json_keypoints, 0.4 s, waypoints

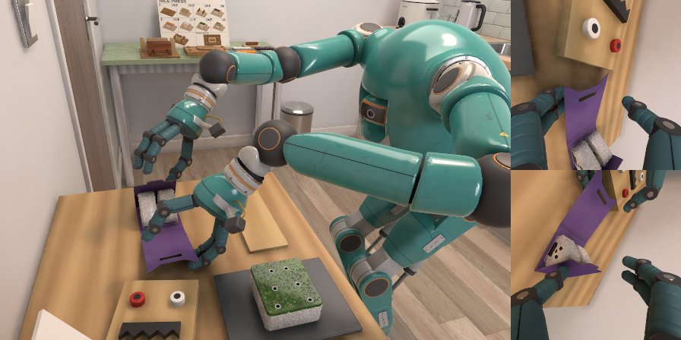R 682 259 106, 50 51 -70, 39 59 70, 76, tips 0 -48 145, 12 46 147, -12 46 147. L 649 405 50, 69 11 -72, 71 11 70, 76, tips 0 47 145, 12 -46 147, -12 -46 147. Camera 597 863 448, -14 -86 -49, -99 14 5
{"right": {"points": [622.6, 197.6, 190.3, 663.0, 230.4, 72.0, 701.0, 287.2, 139.8], "thumb": [0.0, -47.5, 145.3], "index": [11.5, 45.8, 146.7], "middle": [-11.5, 45.8, 146.7]}, "left": {"points": [566.8, 392.0, 135.9, 683.2, 410.7, 82.9, 615.2, 400.2, 16.4], "thumb": [0.0, 47.2, 145.5], "index": [11.5, -45.6, 146.7], "middle": [-11.5, -45.6, 146.9]}}

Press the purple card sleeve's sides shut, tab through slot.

{"right": {"points": [622.6, 197.5, 190.3, 662.9, 230.2, 71.8, 701.1, 287.2, 139.8], "thumb": [0.0, -47.6, 145.0], "index": [11.5, 46.5, 146.4], "middle": [-11.5, 46.5, 146.4]}, "left": {"points": [577.1, 394.4, 157.4, 692.8, 402.8, 100.3, 622.0, 393.7, 36.2], "thumb": [0.0, 46.5, 145.5], "index": [11.5, -45.1, 146.7], "middle": [-11.5, -46.0, 146.9]}}
